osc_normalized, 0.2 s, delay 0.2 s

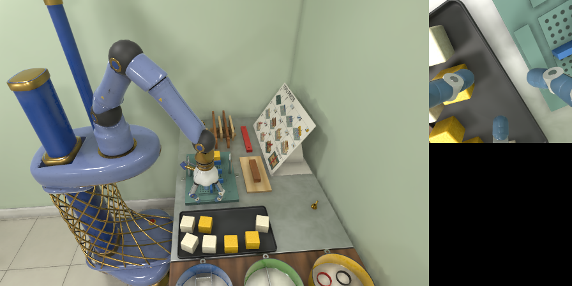R 427 -248 98, 0 1 -100, 87 49 1, 61, tips 0 -38 146, 33 19 147, -33 19 147. Base. Camera 420 -879 817, 5 80 -60, 100 -8 -2

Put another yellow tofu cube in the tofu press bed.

[-0.017, -0.108, -0.088, -0.003, 0.003, 0.096, 0.16, 0.000, 0.000, 0.000, 0.000, 0.000, 0.000, 0.000, 0.000, 0.000, 0.000, 0.000, 0.000]
